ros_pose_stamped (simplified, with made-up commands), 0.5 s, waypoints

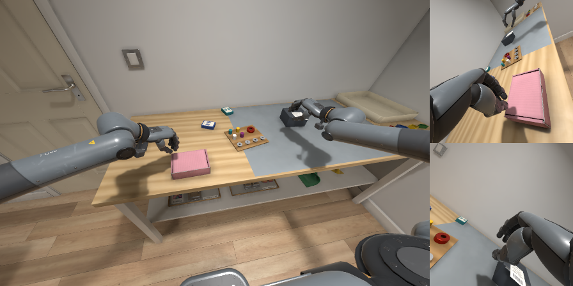R 670 -506 159, 60 14 -79, 78 12 62, 27, tips 17 25 124, 25 69 125, 6 68 125, -15 69 121. L 562 85 123, 14 -11 -98, -57 81 -17, 2, tips 17 -38 123, 24 -56 124, 6 -56 125, -13 -57 121. Base. Head -10 43. Camera 132 -15 536, 72 -13 -68, -17 -98 0
right_pose: {position: {x: 0.6701, y: -0.5061, z: 0.1587}, orientation: {x: 0.609, y: 0.722, z: 0.264, w: 0.195}}
right_gripper: {position: 0.0273}
right_thumb: {thumb_x: 0.0166, thumb_y: 0.0246, thumb_z: 0.1241}
right_index: {index_x: 0.0255, index_y: 0.0685, index_z: 0.1248}
right_middle: {middle_x: 0.0056, middle_y: 0.0683, middle_z: 0.1247}
right_ring: {ring_x: -0.0145, ring_y: 0.0686, ring_z: 0.1209}
left_pose: {position: {x: 0.5624, y: 0.0854, z: 0.1234}, orientation: {x: -0.304, y: 0.949, z: -0.073, w: 0.051}}
left_gripper: {position: 0.0020}
left_thumb: {thumb_x: 0.0170, thumb_y: -0.0378, thumb_z: 0.1233}
left_index: {index_x: 0.0243, index_y: -0.0564, index_z: 0.1243}
left_middle: {middle_x: 0.0056, middle_y: -0.0562, middle_z: 0.1249}
left_ring: {ring_x: -0.0134, ring_y: -0.0568, ring_z: 0.1214}
base: {forward: 0.0000, left: 0.0000, turn_left: 0.000}
head: {pan: -0.176, tilt: 0.751}

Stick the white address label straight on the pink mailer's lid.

right_pose: {position: {x: 0.6796, y: -0.6256, z: 0.1236}, orientation: {x: 0.689, y: 0.609, z: 0.258, w: 0.298}}
right_gripper: {position: 0.0274}
right_thumb: {thumb_x: 0.0167, thumb_y: 0.0245, thumb_z: 0.1241}
right_index: {index_x: 0.0254, index_y: 0.0686, index_z: 0.1247}
right_ring: {ring_x: -0.0144, ring_y: 0.0686, ring_z: 0.1208}
left_pose: {position: {x: 0.5803, y: 0.1034, z: 0.1364}, orientation: {x: -0.166, y: 0.985, z: -0.039, w: 0.027}}
left_gripper: {position: 0.0017}
left_thumb: {thumb_x: 0.0171, thumb_y: -0.0378, thumb_z: 0.1234}
left_index: {index_x: 0.0243, index_y: -0.0565, index_z: 0.1243}
left_middle: {middle_x: 0.0056, middle_y: -0.0561, middle_z: 0.1249}
left_ring: {ring_x: -0.0130, ring_y: -0.0567, ring_z: 0.1214}
head: {pan: -0.175, tilt: 0.749}
